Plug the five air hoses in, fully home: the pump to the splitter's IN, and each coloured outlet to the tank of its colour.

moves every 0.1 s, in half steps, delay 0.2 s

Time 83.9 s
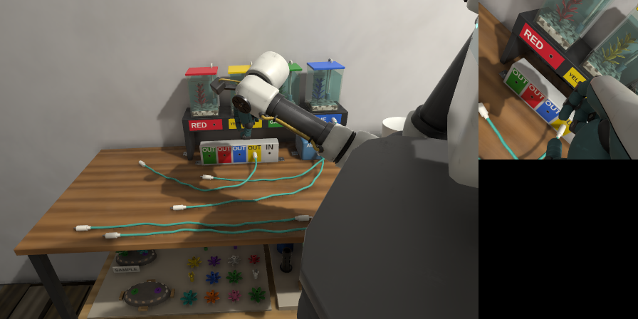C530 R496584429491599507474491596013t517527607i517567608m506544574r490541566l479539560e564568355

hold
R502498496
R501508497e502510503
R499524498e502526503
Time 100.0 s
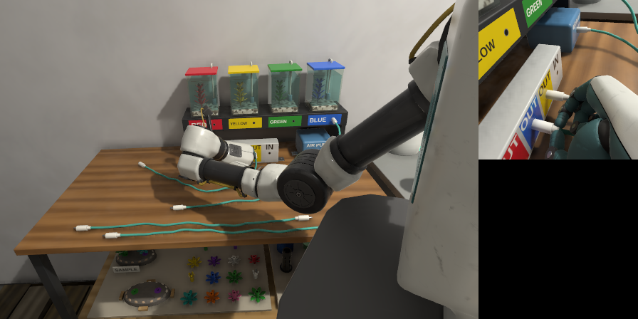C530 R495615447499576565600500502000t518536606i520555608m506543569r490540561l479539556e528579362

R498496508t500510495i500489494m500500497l500501498
R498496508t501510495i502489494m500500497r500501497l500501498
R501496512i501488493l500501498
R498492518i498489493m500501498
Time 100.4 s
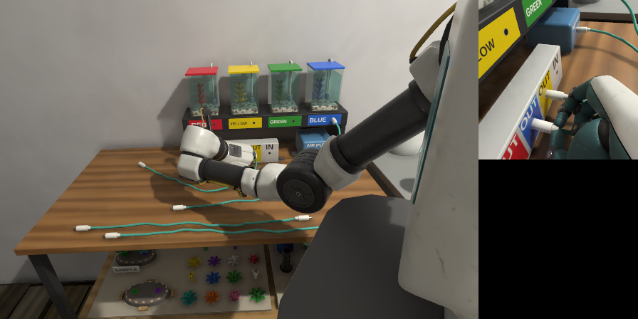C530 R495615447499577564600500501000t518536606i523555608m506543565r490540558l479540553e527579362

Rr499501499l500501499
R500494517
R501494516
Rm500501499r500502499
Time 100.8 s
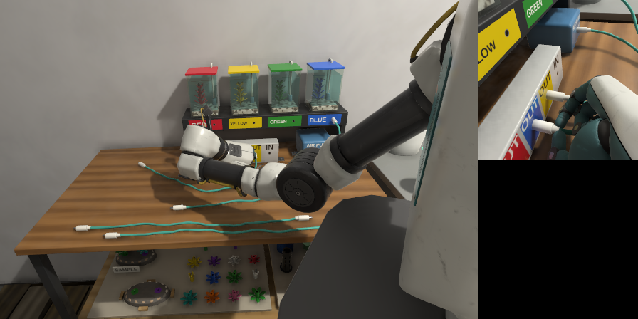C530 R495614447499576564600500501000t515537605i519554607m506544563r490541557l478541551e527578363

R502492518
hold
R502492520
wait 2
R501494504
R500496490498498501500t503506497i501495497m500500502r500499502l500499501
R499502484486490497500t502497500i499505499m500499507r500499504l501497503
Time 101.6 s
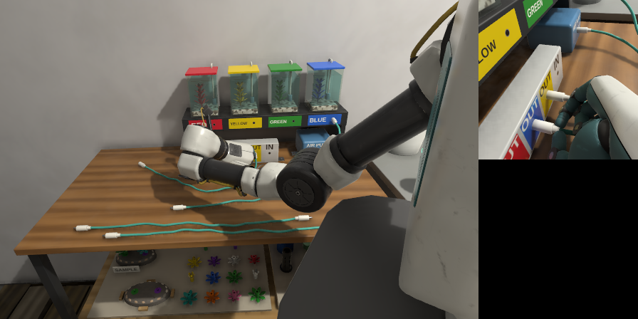C530 R495614447499576565600500502000t516537606i519554607m506545562r490543556l478542551e528578363

R495506479474482494500t502491502i499512500m500499507r500497507l501498507
R496508476467478491500t500489503i498514501m500499509r500498508
R493506476467476491500r500499506
R494506480468474493500t500497499i500503500m500500504l500500502
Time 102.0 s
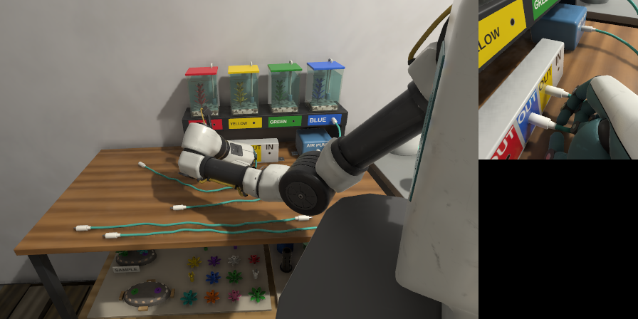C530 R494616444496585553599498512009t517530607i518564607m507544570r490540563l479539557e529580361

R492506481469474494500m500500502
R495504482469474494500i500499500m500500502l500500501
R494502480469472494500
R492502478469472494500m499500501
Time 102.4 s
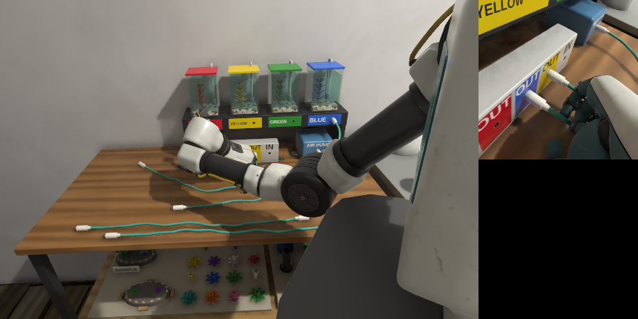C530 R493618440492593535596498528014t517527606i518567607m506544574r490540566l478539559e529580361

R490500478471472496500
R490500478472470498500
R490498478473470497500
R491498477473468497500
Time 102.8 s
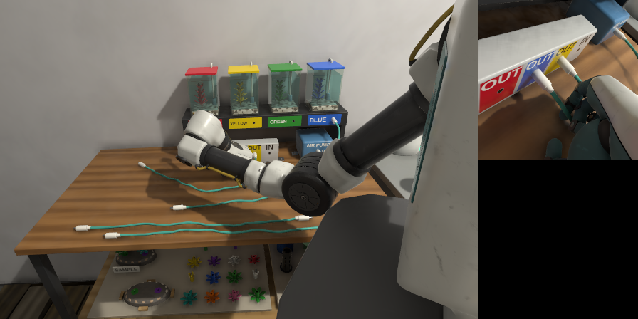C530 R491619436491599513589502546014t518527606i517567608m506544575r490540566l478539559e530580362

R490494478474468498500
R490494478476468500500m501500499
R490494478476468500500
R491494477476466500500
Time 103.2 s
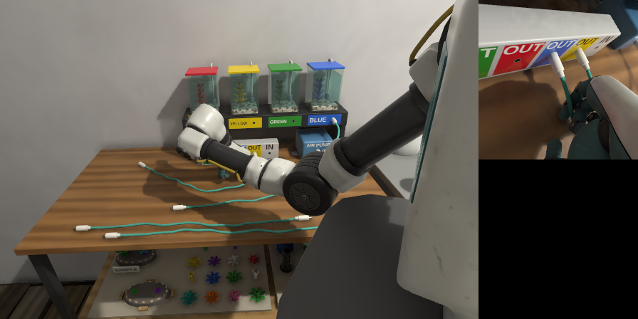C530 R489619431492599490575512565014t517527606i517568608m506544575r490540566l478539559e530580363

R491492477477466501500
R490492475477466501500i500498499
R489492476477466501500
R489490476478464503500
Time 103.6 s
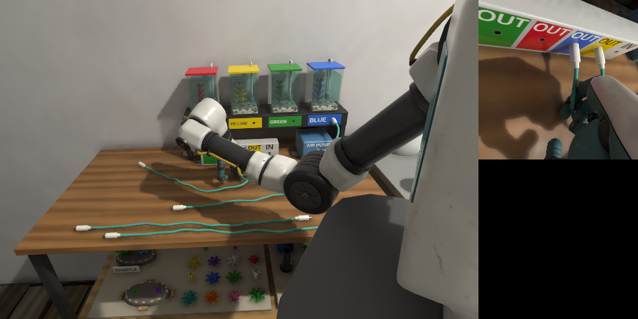C530 R487618426496596473558524578015t517527606i517569608m507544574r490540566l478539559e531580364

R487490475479462505500i501496499
R486490473481462504500i501494499
R485492474481460504500m499499500
R482492474482460505500i501492500
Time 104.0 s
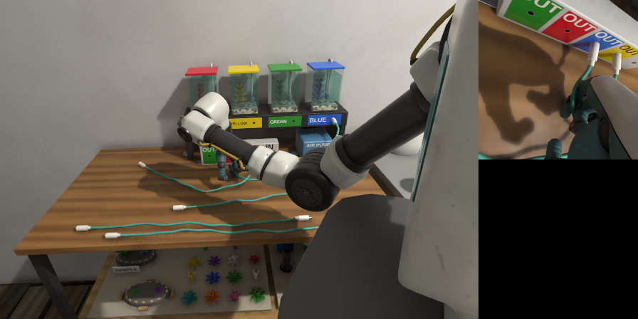C530 R487616423503591459539537585016t518526606i517571607m507544574r490540566l478539559e532580365

R481492472481458508500
R478492469481456508500i501491499
R478492469481454508500i502489498
R476492468481454508500
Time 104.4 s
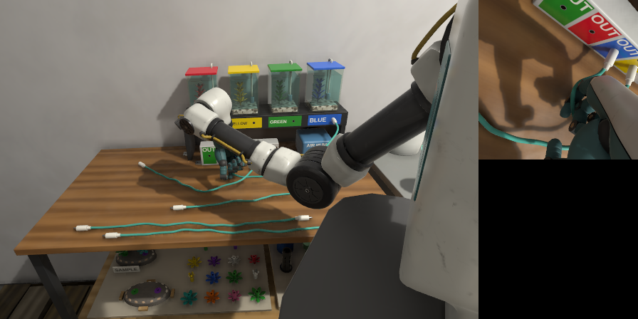C530 R486615420510586451517548586016t518526606i516572609m506543574r490540566l478539559e532579366

R475494467482452510500i502488498m501500500
R471494464484450511500i502487498
R468494461484446511500i503486497m501501500
R467494459482444512500i503485497
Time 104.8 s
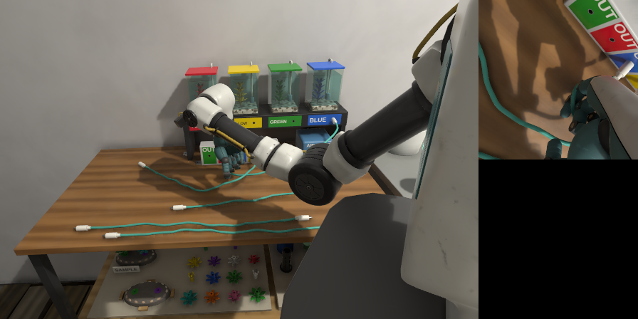C530 R487613418518582446495555583016t518526606i516572609m506543574r490540566l478539559e533579368

R466496458483444514500i503484496
R467496459483444514500i503483496
R478494469487448514500
R478494469487448516500i500502500m498496496
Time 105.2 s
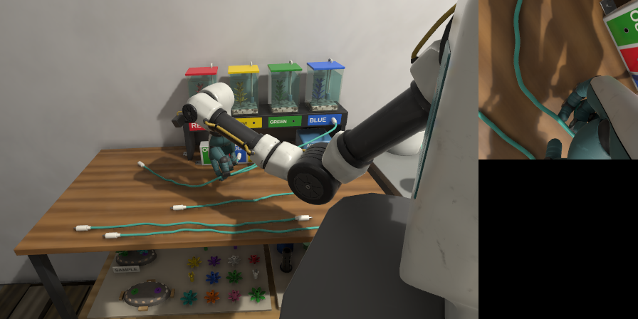C530 R484612414529579446469561573011t518526606i519558606m508548578r490540566l478539559e533579368

R477494467487452516500i499509502
R475496467491464511500i498510502m497494495
Ri499507502m497494494
Ri499504501m496493493
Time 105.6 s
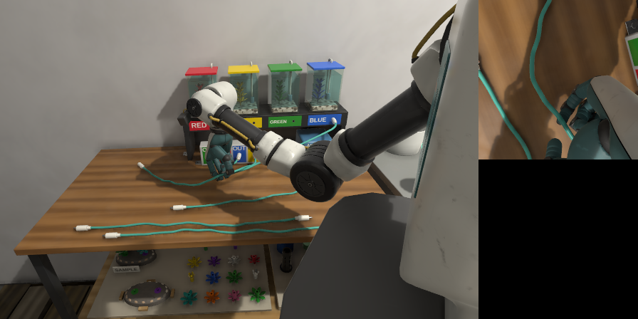C530 R485611415535579449450562561014t517527606i518563607m508548578r490540566l478539559e534578370

Rm495493492
R473498468495482506500m494493491
Rm493493491
hold
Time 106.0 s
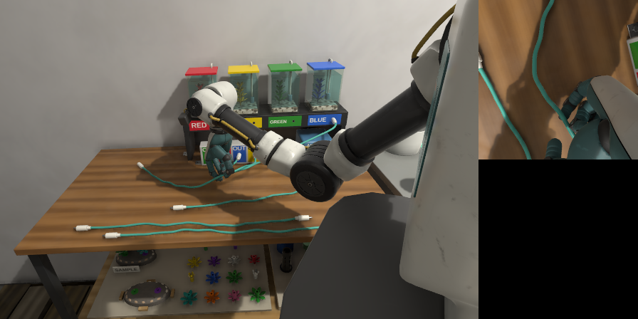C530 R485611415535579449450562561015t518527606i517567608m508546577r490540566l478539559e534579370

Rm492494493
Rm501500501
Rm504503504
hold
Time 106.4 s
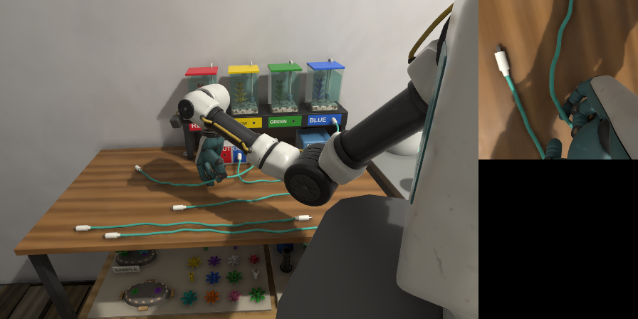C530 R479611409537578450444562556012t518527606i517567608m501539569r490540566l478539559e532579368

Rm502503504
Rm501502502
hold
hold
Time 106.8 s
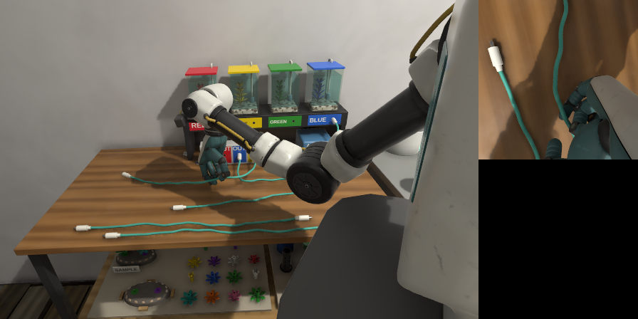C530 R481611411537578450444562555014t518527606i517567608m506543574r490540566l478539559e533579369

hold
hold
hold
hold
R501500497511502509500t499492501i499507500
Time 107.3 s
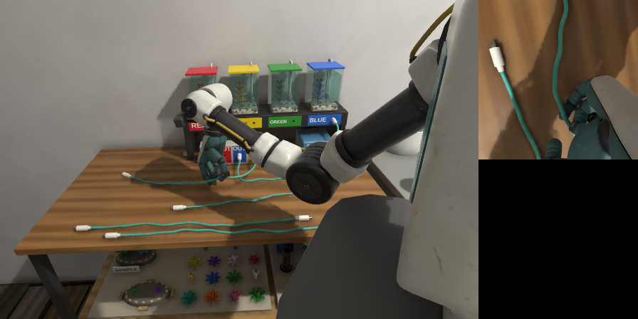C530 R481611411537578450444562555014t518527606i517567608m506544574r490540566l478539559e533578369

R501504497522502519500t498489502i499510500
R499508496529502524500t498491501i499509500
R499506498530502526500
R499506498527504525500t500499499
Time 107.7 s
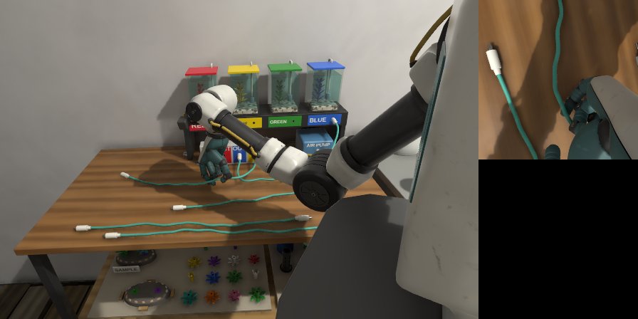C530 R481612411528587460439549562028t516517608i516576608m506544574r490540566l478539559e538583365

R499508498527504525500
R497510499527502525500
R497510499530502526500
R497508499530504526500
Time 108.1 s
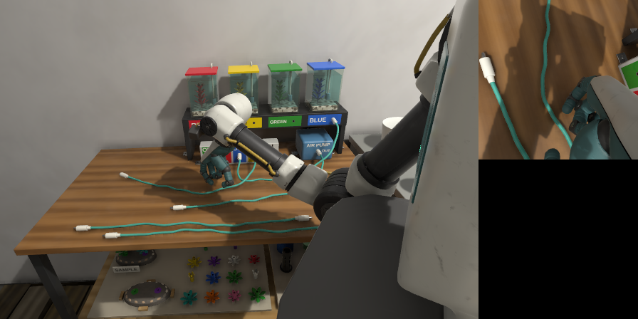C530 R480615412513596475434528570029t516516607i516578608m506544574r490540566l478539559e545588359

R499506498527504525500
R499502498519502516500
R499500498507500507500
hold
